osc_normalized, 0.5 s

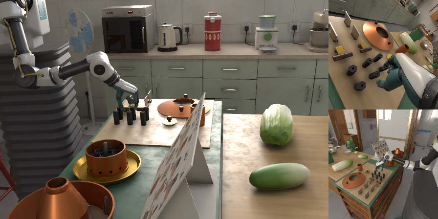R 483 -314 88, 0 0 -100, 94 34 0, 22, tips 15 21 124, 15 72 125, 7 44 74, -10 40 66, -21 39 60. Base. Camera 654 -1599 567, -2 93 -36, 100 0 -4

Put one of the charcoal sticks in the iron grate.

[-0.008, 0.023, -0.100, 0.005, 0.003, -0.013, 0.76, 0.001, 0.019, 0.000, 0.001, -0.042, 0.001, 0.000, 0.000, 0.000, 0.000, 0.000, 0.000, 0.000, 0.000, 0.000, 0.000, 0.000, 0.000]
